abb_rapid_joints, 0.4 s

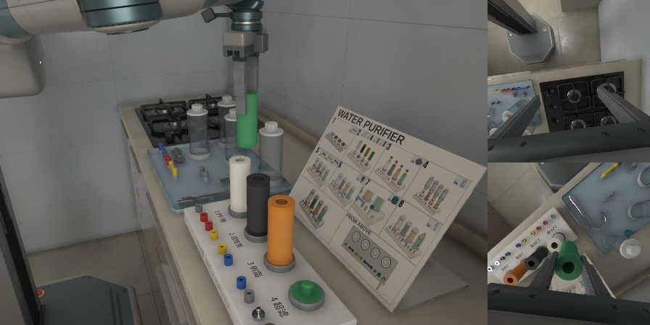R joints 100 63 -94 106 -85 93 -90, 563 -400 298, 0 0 -100, 73 69 0, 48. L joints 125 77 -91 127 -63 111 -125, 381 414 452, 0 0 -100, 0 100 0, 128. Torso joints 788. Base. Camera 239 -1180 532, 34 85 -40, 93 -38 -1
T_ROB_R: MoveAbsJ [99.6,62.9,-94.3,106.1,-84.7,92.7,-90.2], vmax, fine, tool0;
T_ROB_R: g_MoveTo 47.8;
T_ROB_L: MoveAbsJ [125.4,77.0,-91.5,126.7,-62.7,111.0,-125.2], vmax, fine, tool0;
T_ROB_L: g_MoveTo 128.0;
Set_torso [788.5];
Set_base [0.0,0.0,0.0];

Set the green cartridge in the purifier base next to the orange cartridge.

T_ROB_R: MoveAbsJ [101.7,73.0,-95.5,99.4,-85.7,95.2,-108.5], vmax, fine, tool0;
T_ROB_R: g_MoveTo 41.9;
T_ROB_L: MoveAbsJ [125.3,77.0,-91.5,126.7,-62.8,110.9,-125.3], vmax, fine, tool0;
Set_base [0.1,0.1,0.0];
